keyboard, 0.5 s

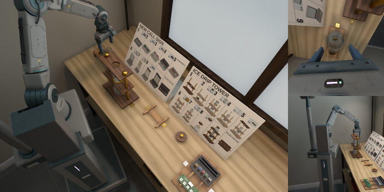R -237 910 946, 0 100 0, -56 0 -83, 85. Base. Camera 1095, -1 84 54, 100 1 0

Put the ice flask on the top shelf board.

> a1 f5 w2 q2
